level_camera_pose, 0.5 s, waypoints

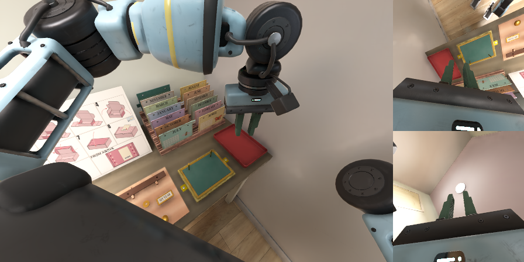R 287 -141 -133, -53 -43 -73, 83 -42 -36, 22. L 126 251 237, 9 100 -4, -100 9 4, 22. Base. Head 22 47. Camera 515, 0 73 68, 100 0 0
R572465217447457427583458464022 L532563309509600496400509504022 B500500500 E500500

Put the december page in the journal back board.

R560447252442425468580455460022 L525565326522597495413518454022 E499500
